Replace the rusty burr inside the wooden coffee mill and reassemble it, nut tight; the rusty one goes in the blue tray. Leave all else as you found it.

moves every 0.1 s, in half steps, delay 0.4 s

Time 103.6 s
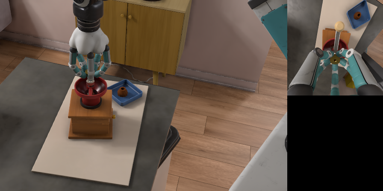C540 R473663462500600501572500431022t500481646i518494646m511516646r489515645l482494646e550555412

R503512499
R503510499i481508488m489483489r512486490l520503489
R503510499
hold
R502500501
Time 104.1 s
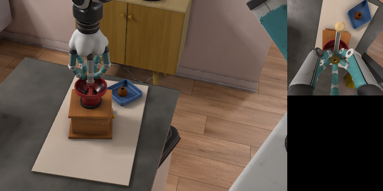C540 R473666463500600501572500431022t500481646i518494646m511516646r489515645l482494646e549556412

hold
hold
R502498501499524502500t500512493i482506489m490484489r511487490l518503490
R504498500499552502500t500511494i483506490m490485490r511488491l517503491
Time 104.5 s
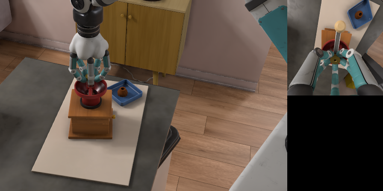C540 R473667462500600500572500431022t500481646i518495646m511516646r489515646l482494646e549557412

R504498500500578500500m491485491r510488492l516502492
R502498501500596500500t500511495i484506491m491486491r509489492l515502492
R502498501500604500500t500510495r509489493
R503500499500606500500i485506492m491487492
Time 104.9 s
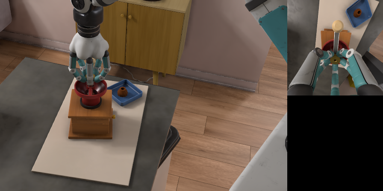C540 R473667462500600500559500419022t500481646i518494646m511516646r489515646l482494646e549556413

R502500501500608500500
R503500502499608502500r509490493
R504500500501608503500r508490493l514502492
R503500499500606500500
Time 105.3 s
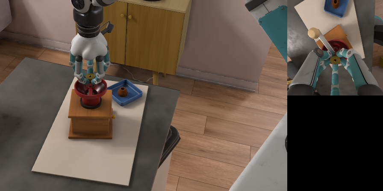C540 R473667462500600500490500401022t500481646i518494646m511516646r489515646l482494646e549557413

R503498499500606500500
R503498499500608500500
R504498500499608502500
R504498500499606502500
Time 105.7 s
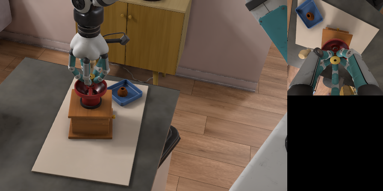C540 R473667462500600500422500437022t500481646i518494647m511516646r489515646l482494646e549556413

R503498499500606500500
R502498501500608500500
R502498501500608500500
R503498499501606503500
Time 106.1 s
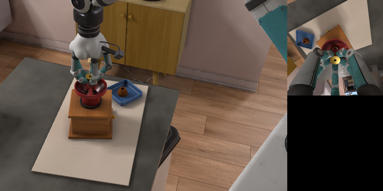C540 R473667462500600500402500520022t500481646i518494647m511516646r489516646l482494646e549556413

R503498499501606503500
R503498499500608500500
R502498501500608500500i486506492m492487492l514501493
R502498501500606500500
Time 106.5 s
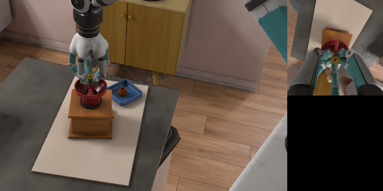C540 R473667462500600500437500578022t500481646i518494646m511516646r489515646l482494646e549556413

R504498500499606502500
R503498499499606502500
R503498499500608500500
R503498499500608500500
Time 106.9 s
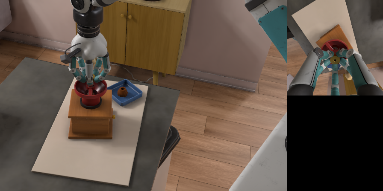C540 R473667462500600500520500598022t500481646i518494646m511516646r489515646l482494646e549557413

R503498499500606500500
R503498499500606500500
R502498501500608500500
R502498501502604501500
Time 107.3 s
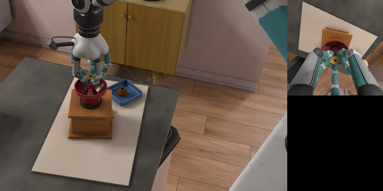C540 R473668462500600500584500555022t500481646i518495646m511516646r489515646l482494646e549557413

R503498499502588501500
R503498499500566500500
R502498501500536500500
hold
